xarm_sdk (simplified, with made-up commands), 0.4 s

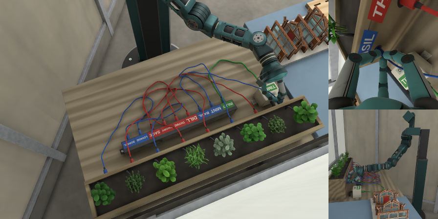R 509 593 131, 61 37 -70, -67 -23 -71, 6, tips 0 -15 153, 8 4 151, -8 5 152. Base. Camera 938 198 1057, -36 -6 -93, -6 100 -4
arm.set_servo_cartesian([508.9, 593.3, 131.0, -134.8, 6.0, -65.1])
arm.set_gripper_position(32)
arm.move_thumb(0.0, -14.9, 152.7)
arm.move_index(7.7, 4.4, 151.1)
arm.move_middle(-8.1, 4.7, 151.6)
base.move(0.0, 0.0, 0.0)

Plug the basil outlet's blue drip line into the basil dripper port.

arm.set_servo_cartesian([505.4, 592.2, 140.4, -134.9, 6.0, -65.0])
arm.set_gripper_position(198)
arm.move_thumb(0.0, -23.0, 152.7)
arm.move_index(22.8, 13.4, 152.5)
arm.move_middle(-21.8, 12.3, 152.1)
base.move(-0.1, 0.0, 0.0)
